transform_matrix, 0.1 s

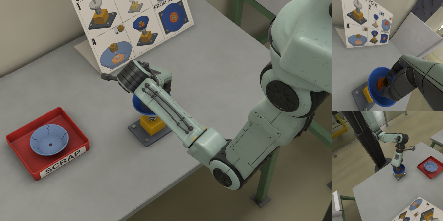R 553 -155 149, -1 0 -100, 17 -99 0, 14, tips 21 34 149, 21 79 150, 9 54 76, -13 51 68. Base. Camera -127 683 1442, 37 -50 -78, -81 -59 -1
matrix: 0.986 0.168 -0.011 0.553 0.168 -0.986 0.002 -0.155 -0.010 -0.004 -1.000 0.149; gripper: 0.014; thumb: 0.021 0.034 0.149; index: 0.021 0.079 0.150; middle: 0.009 0.054 0.076; ring: -0.013 0.051 0.068
base: 0.000 0.000 0.000

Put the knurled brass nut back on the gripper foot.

matrix: 0.869 0.494 -0.004 0.555 0.494 -0.869 0.005 -0.155 -0.001 -0.007 -1.000 0.150; gripper: 0.019; thumb: 0.021 0.030 0.149; index: 0.020 0.083 0.150; ring: -0.014 0.051 0.068
